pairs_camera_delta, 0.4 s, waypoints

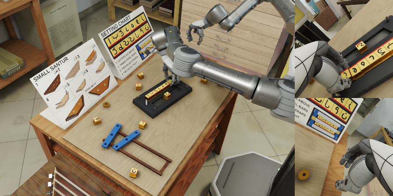R 269 -327 1598, 1 71 70, -68 -51 53, 40, tips 14 23 134, 26 79 135, 7 79 135, -11 43 71. L 120 -89 1474, 1 72 70, -66 -52 54, 20, tips 15 -31 134, 26 -68 135, 7 -67 136, -11 -47 60. Base. Camera 1843, 0 -72 -70

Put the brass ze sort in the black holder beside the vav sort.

R: position x=+0 y=+0 z=+0 rotation rx=+0.1 ry=+0.0 rz=+0.0 grip=+1 thumb thumb_x=+0 thumb_y=+0 thumb_z=+0 index index_x=+0 index_y=+0 index_z=+0 middle middle_x=+0 middle_y=-1 middle_z=+0 ring ring_x=+0 ring_y=+0 ring_z=+0 | L: position x=+1 y=+3 z=+4 rotation rx=+0.1 ry=+0.0 rz=+0.0 grip=-15 thumb thumb_x=-1 thumb_y=-22 thumb_z=-7 index index_x=-2 index_y=+11 index_z=-4 middle middle_x=-1 middle_y=+11 middle_z=-4 ring ring_x=+0 ring_y=+1 ring_z=+0 | base forward=+0 left=+0 turn_left=+0.0
